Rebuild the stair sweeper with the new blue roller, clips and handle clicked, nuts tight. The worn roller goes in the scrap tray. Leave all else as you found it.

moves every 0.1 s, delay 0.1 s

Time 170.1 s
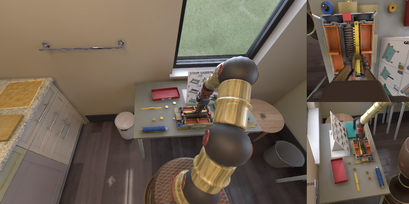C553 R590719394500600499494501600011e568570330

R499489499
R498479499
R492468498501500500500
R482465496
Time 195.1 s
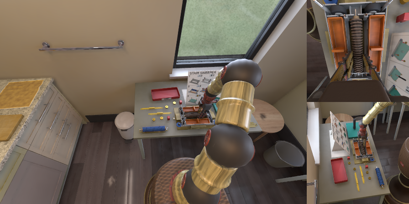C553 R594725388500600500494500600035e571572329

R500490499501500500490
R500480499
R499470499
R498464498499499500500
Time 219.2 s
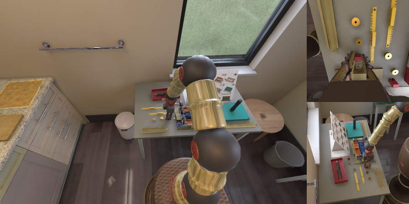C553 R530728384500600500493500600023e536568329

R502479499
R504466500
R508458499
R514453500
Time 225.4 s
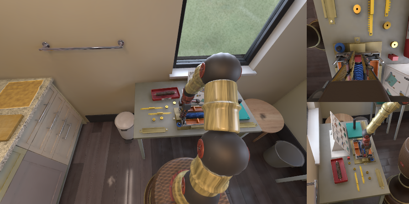C553 R558720385500600501494499600022e550564326

hold
hold
R498498498
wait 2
R499498499500500500500
hold
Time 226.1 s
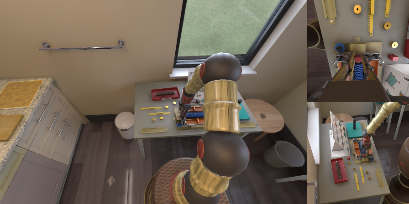C553 R557720385500600500494500600022e550564326

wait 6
R499498499500500500510
hold
hold
hold
hold
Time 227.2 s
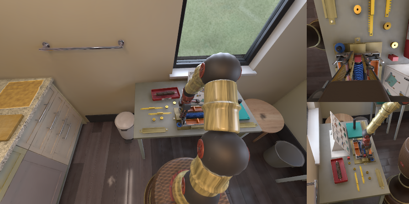C553 R557720385500600500494500600032e550564326

hold
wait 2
R501499499
hold
hold
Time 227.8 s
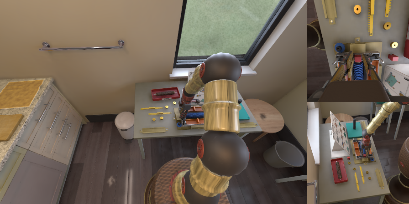C553 R558720385500600500494500600033e551564326

R500497499
R499490499
R499481499
R499470503
R498464511
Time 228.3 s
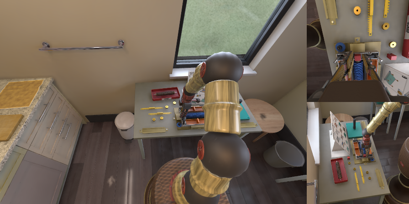C553 R557715385500600500494500600033e550560322

R496470527
R495482540
R498493548
R503499549
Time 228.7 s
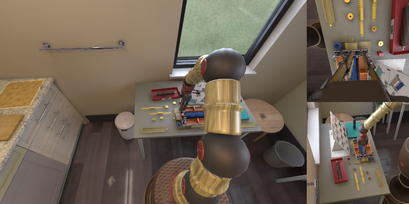C553 R556705399500600500494500600033e549562328

R511502546
R517505542
R517516534
R513527525
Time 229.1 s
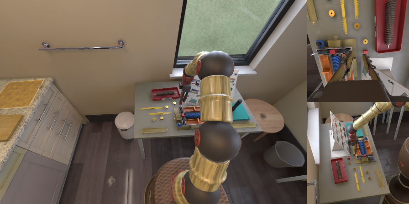C553 R561708418500600499494501600033e552573339

R507531514501500500500
R503527505
R500519499
R500510498
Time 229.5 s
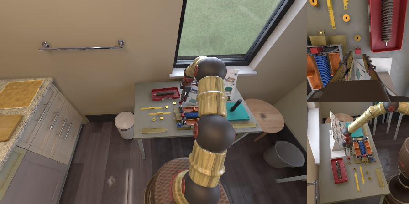C553 R564720424500600499494501600033e554582344

R500504499
hold
hold
hold
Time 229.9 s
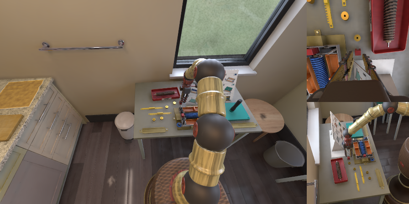C553 R564723424500600500494500600033e554583345

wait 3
R499497498
hold
R499498499
hold
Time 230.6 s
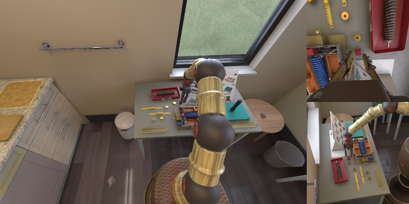C553 R564722424500600500494500600033e554583345

R499498499
hold
hold
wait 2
R499505499
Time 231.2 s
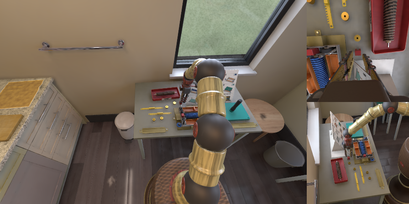C553 R564722424500600500494500600033e554583345

R499511499500500500480
R499513499
R499508499
R499503498
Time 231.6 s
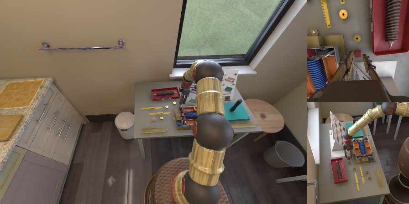C553 R564728424500600500494500600029e554586347

hold
hold
hold
hold
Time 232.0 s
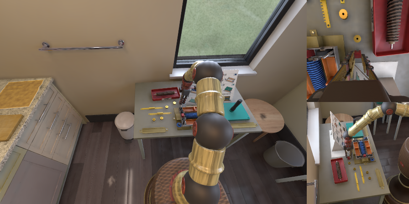C553 R564728424500600500494500600023e554586347

hold
R500489499
R500478498
R501463497
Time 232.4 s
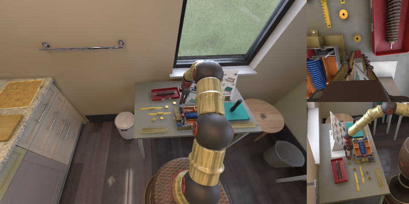C553 R564724424500600500494500600022e554583345

R503454494
R508449491
R513452485
R520460478
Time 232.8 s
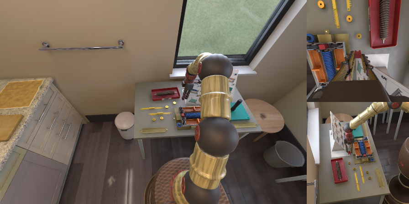C553 R567704421500600501494499600022e555571337

R527469471
R533480466
R537488465
R540493466
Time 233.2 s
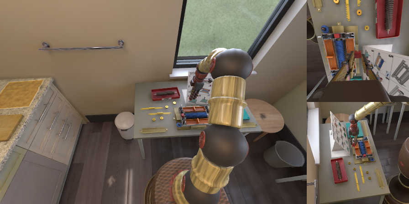C553 R581695408499600501494499600022e560561326

R542493469
R544493472
R545494475
R545501477
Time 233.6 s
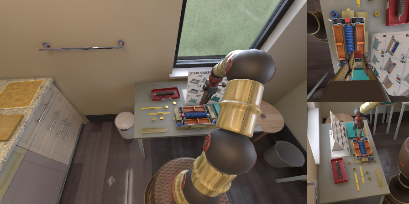C553 R600693396499600501494499600022e568558319

R543510480
R534525484
R522535490
R510537494
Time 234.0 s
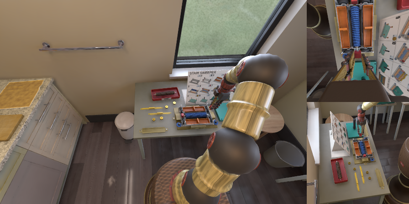C553 R614703390499600500494500600022e577563321

R503530497
R500520498
R499512498
R499504499
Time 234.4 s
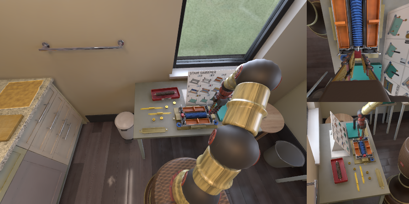C553 R616713389500600500494500600022e579569324

hold
hold
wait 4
R500499499500499500500
R499501500
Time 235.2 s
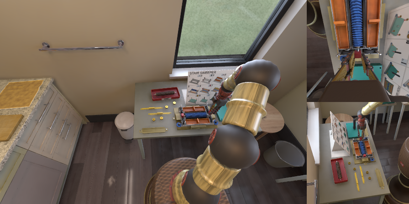C553 R616714389500600500493500600022e580569324

R499503500500499500500
R499504500
R499504500
R499503499
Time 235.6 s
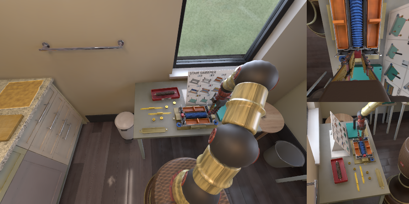C553 R615716389500600500493500600022e580571326

R499503499
R499503498
R499504498
R500503499
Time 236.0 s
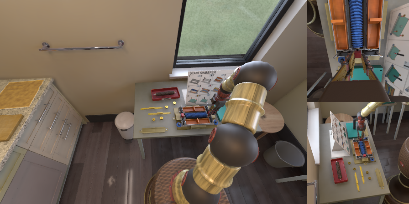C553 R615718389500600500493500600022e580572326

R500503499
R499504499
R499504499
R499503499
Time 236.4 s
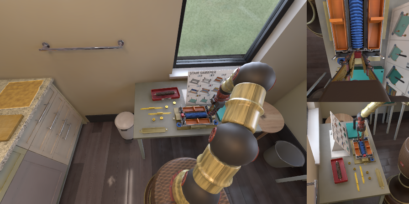C553 R615720390500600500493500600022e581573327

R499498499
hold
hold
hold
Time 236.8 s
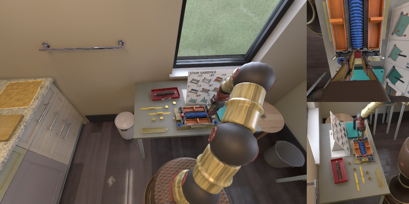C553 R615720390500600500493500600022e581573327

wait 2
R499500498
R498501498
R497503498
R496505498
R496507498
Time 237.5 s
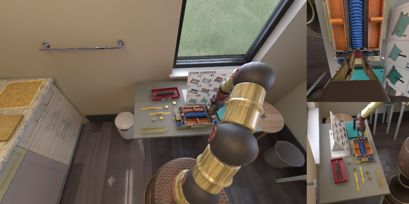C553 R615720390500600500493500600022e581573328

R495509498
hold
hold
hold
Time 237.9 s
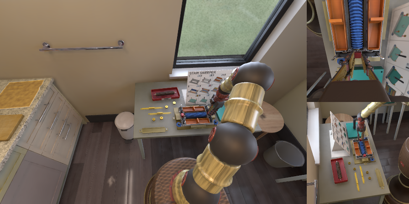C553 R615720391501600500493500600022e580574329

R495510498
R494511498
R493512498
R492513498
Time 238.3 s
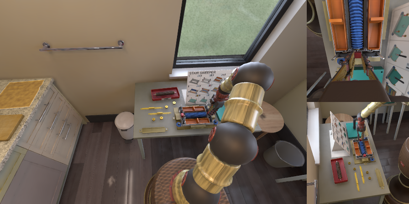C553 R615721391500600500492500600022e580574330

hold
hold
R494511498
R496508498
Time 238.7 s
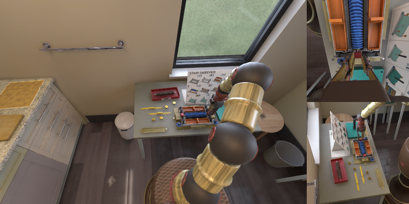C553 R615721391501600500492500600022e580574330

R497505498
R498503498
R499500498
R500498498
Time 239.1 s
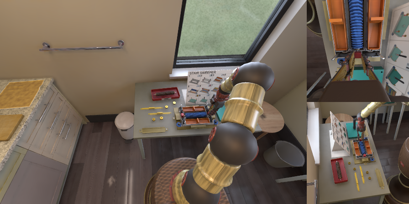C553 R615721390500600500492500600022e581574328

hold
hold
R499498499500500500510
hold
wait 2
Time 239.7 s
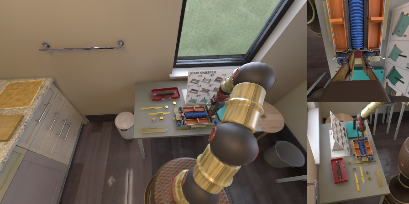C553 R615721389500600500492500600022e581573327

hold
hold
hold
hold
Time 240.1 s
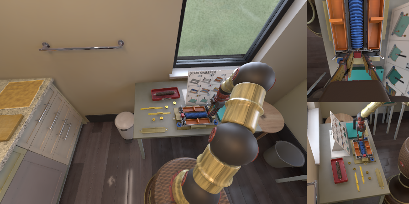C553 R615720390500600500492500600032e581573327

hold
hold
R500490498501500500490
R498479498
R491467498
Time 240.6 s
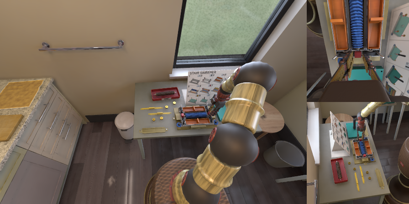C553 R615717389500600501492499600033e580571325

R480463498
R466469498
R454481498499500500500
R448494497
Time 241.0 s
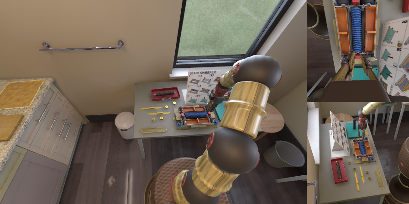C553 R602705389500600501492499600023e571561321

R447502498
R447506498
R447507498
R447507500
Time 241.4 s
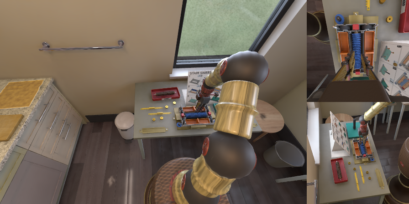C553 R580707388501600500492500600022e560559321

R446508501
R447508503
R447508505
R448507507
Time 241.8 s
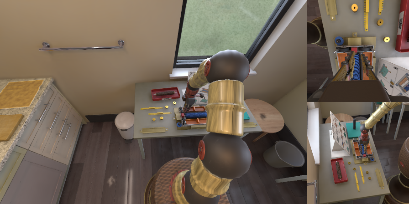C553 R557711390501600500493500600022e550561323

R448507508
R448508509
R448509510
R451512510
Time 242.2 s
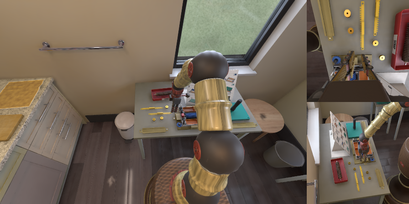C553 R535715394501600500492500600022e538564328

R456516509
R466520507
R478521505501501501500
R489518502
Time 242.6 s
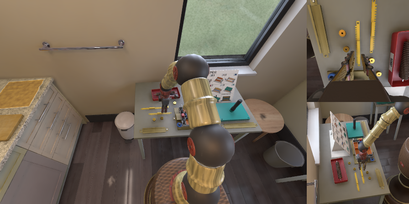C553 R520724397501600500493500600022e531571333

R497512501
hold
hold
R501499499
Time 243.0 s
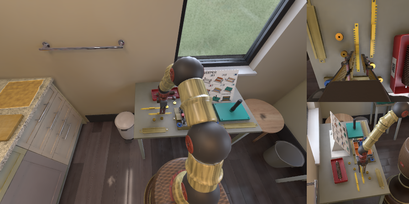C553 R519727398500600500493500600022e530573335

hold
hold
hold
R501499500
R502499500
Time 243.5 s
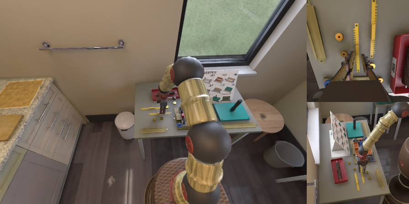C553 R519727398500600500493500600022e530574335

hold
hold
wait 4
R501505498
R501511498500500500484
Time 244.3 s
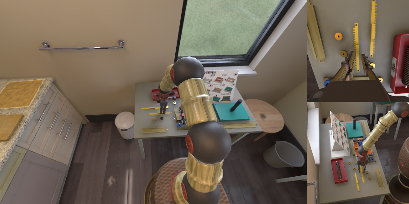C553 R519728398500600500493500600023e530574335

R500512498
R500508500
hold
R501500499
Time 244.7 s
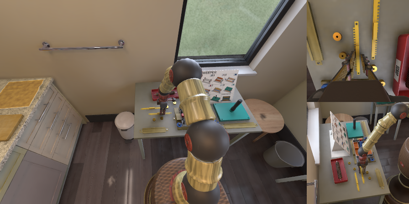C553 R519733397500600500493500600013e529577337

hold
hold
hold
hold
